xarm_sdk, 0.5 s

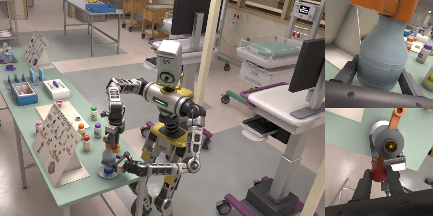R 516 54 234, 0 0 -100, -96 -28 0, 29. L 504 -6 94, 24 -97 -8, -97 -24 0, 70. Base. Camera 1434 1037 1159, -70 -54 -46, -65 76 10
right.set_servo_cartesian([516.1, 53.9, 233.8, -179.9, 0.0, -73.5])
right.set_gripper_position(222)
left.set_servo_cartesian([503.6, -6.0, 94.0, -178.9, -85.3, -77.1])
left.set_gripper_position(543)
base.move(0.0, 0.0, 0.0)

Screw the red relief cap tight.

right.set_servo_cartesian([516.3, 54.1, 234.0, -180.0, 0.1, -73.5])
right.set_gripper_position(338)
left.set_servo_cartesian([503.9, -5.8, 93.9, -180.8, -85.1, -75.3])
left.set_gripper_position(466)
